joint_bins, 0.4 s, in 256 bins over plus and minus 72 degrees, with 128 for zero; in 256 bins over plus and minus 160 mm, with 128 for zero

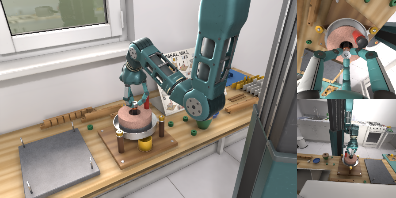R joints 37 -3 120 -8 -78 -169, 341 -212 170, 0 0 -100, -66 75 0, 22, tips 0 -20 152, 16 9 152, -17 10 151. Torso joints 820. Base. Camera 140 552 633, 16 -85 -50, -98 -18 -2

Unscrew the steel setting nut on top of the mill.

123 130 126 113 123 148 45 128 117 132 140 135 135 115 136 134 128 128 128 128
